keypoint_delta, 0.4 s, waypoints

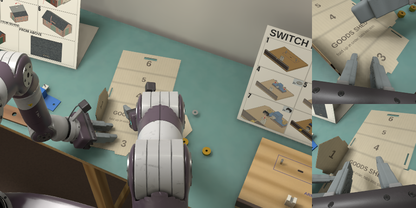R -85 1147 739, -34 63 70, 93 10 36, 50. L -167 1202 689, 72 63 28, 35 1 -94, 29. Base. Camera 2082, -2 84 55, 100 3 0

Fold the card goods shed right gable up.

R558484489504499505505500500 L502507498496506498496507498 B500500501
